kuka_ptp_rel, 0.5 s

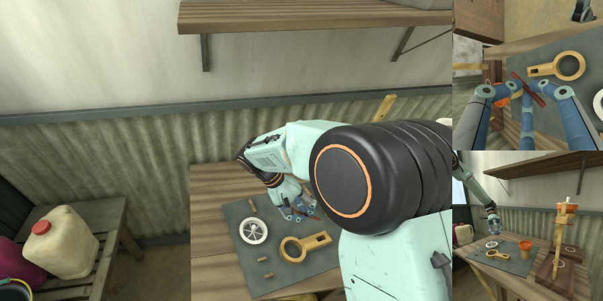R joints -31 35 95 -39 77 -27, 431 100 178, -6 -69 -72, 17 71 -69, 12, tips 0 -18 147, 11 5 146, -11 6 146. Torso joints 282. Base. Head 16 43. Camera 51 234 738, 70 20 -68, 28 -96 0

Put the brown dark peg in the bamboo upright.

PTP_REL {A1 -0.06, A2 0.01, A3 0.00, A4 0.01, A5 0.04, A6 0.05}
GRIP(0.0)
SET_base({forward 27.8, left -64.1, turn_left 0.00})
